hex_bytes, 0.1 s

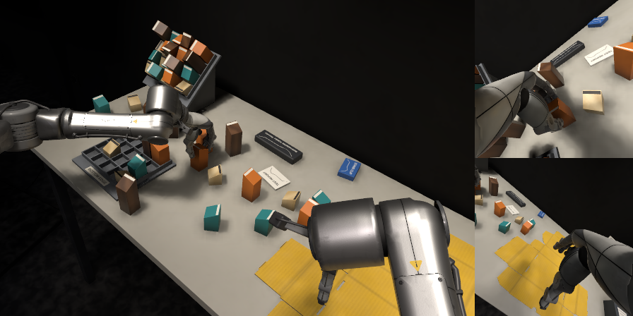R 191 567 389, 0 100 0, 60 0 80, 104, tips 9 -10 133, 25 112 135, 6 113 135, -11 113 131. L -75 764 918, 0 100 0, -67 0 -74, 37, tips 14 -23 134, 26 -77 135, 7 -77 135, -11 -43 71. Base. Camera 830, 3 65 76, 100 -5 0

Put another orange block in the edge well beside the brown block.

800800800800800800000800800800800800800800800800800800800800800800800800800B397FC810801800815800800810801800800800800800800
